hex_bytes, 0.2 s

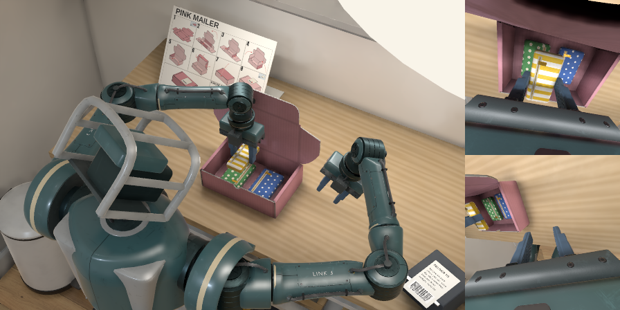R 173 1430 1170, -35 92 20, 78 40 -48, 40. L -41 1472 1344, 0 100 0, 85 0 -53, 47. Base. Camera 2340, -3 74 67, 100 5 0

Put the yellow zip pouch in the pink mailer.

800800800800800800A2682D8C59CB80080080099A800800800
